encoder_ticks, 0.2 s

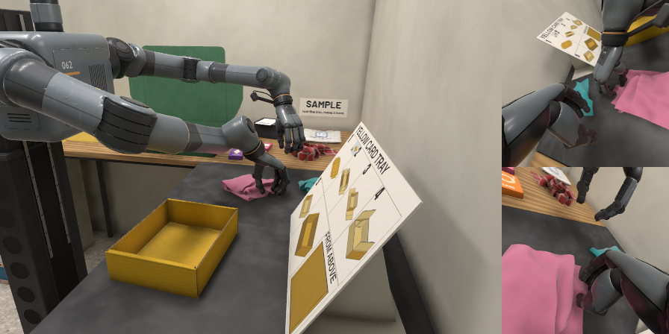R joints 70 23 -87 84 41 -49 60, 589 127 16, -2 -1 -100, 83 55 -2, 24, tips 17 28 122, 25 68 124, 6 70 124, -14 67 121. L joints 49 68 -47 91 100 -58 -34, 628 263 111, 0 0 -100, -53 85 0, 34, tips 17 -21 124, 26 -72 125, 6 -72 124, -15 -73 121. Torso joints 634. Base. Camera 681 -813 444, -14 92 -35, 99 16 1
2841,2307,1058,3000,2517,1488,2734,24,17,28,122,25,68,124,6,70,124,-14,67,121,2601,2818,1511,3085,3181,1392,1666,34,17,-21,124,26,-72,125,6,-72,124,-15,-73,121,634,0,0,2048

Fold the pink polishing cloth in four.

2836,2308,1057,3000,2510,1491,2737,16,18,34,122,26,66,124,6,67,124,-14,65,121,2601,2817,1511,3082,3181,1391,1665,35,17,-21,123,26,-72,125,6,-73,124,-14,-72,120,633,0,0,2048
